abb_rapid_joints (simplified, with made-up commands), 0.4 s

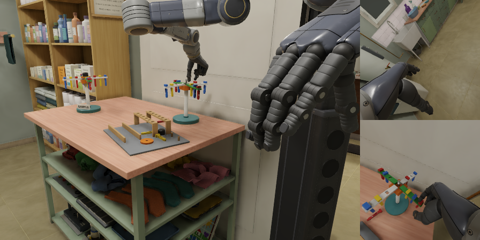R joints 13 83 107 122 -65 -38 15, 86 -573 1050, 14 -29 -95, -87 -49 2, 16, tips 15 25 124, 15 68 125, 7 44 74, -10 40 66, -21 39 60. L joints -60 -55 117 128 77 -93 -6, 284 405 1129, 0 0 -100, -100 0 0, 96, tips 15 12 123, 21 -106 124, 4 -106 125, -13 -107 122, -28 -104 102. Torso joints 699. Base. Camera 486 626 1215, -26 -92 -28, -96 27 0
T_ROB_R: MoveAbsJ [12.6,83.2,107.0,121.6,-65.4,-38.2,14.5], v10, fine, tool0;
T_ROB_R: g_MoveTo 15.8;
T_ROB_R: Set_thumb [14.6,25.2,124.4];
T_ROB_R: Set_index [15.5,68.4,125.4];
T_ROB_R: Set_middle [6.5,43.5,74.1];
T_ROB_R: Set_ring [-9.9,40.0,65.9];
T_ROB_R: Set_little [-21.5,39.2,59.6];
T_ROB_L: MoveAbsJ [-59.6,-55.0,116.7,127.5,77.3,-93.2,-5.9], v10, fine, tool0;
T_ROB_L: g_MoveTo 96.0;
T_ROB_L: Set_thumb [15.0,11.9,123.1];
T_ROB_L: Set_index [21.1,-105.6,124.2];
T_ROB_L: Set_middle [4.0,-106.2,125.3];
T_ROB_L: Set_ring [-12.6,-106.9,121.5];
T_ROB_L: Set_little [-28.2,-104.4,102.2];
Set_torso [699.0];
Set_base [0.0,0.0,0.0];

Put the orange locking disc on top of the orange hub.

T_ROB_R: MoveAbsJ [13.6,86.8,103.2,118.5,-80.1,-42.1,15.9], v40, fine, tool0;
T_ROB_R: g_MoveTo 15.9;
T_ROB_R: Set_thumb [14.8,25.7,124.5];
T_ROB_R: Set_index [15.3,67.8,125.4];
T_ROB_R: Set_middle [6.1,43.6,74.0];
T_ROB_R: Set_ring [-9.9,40.0,65.8];
T_ROB_R: Set_little [-21.1,39.3,59.0];
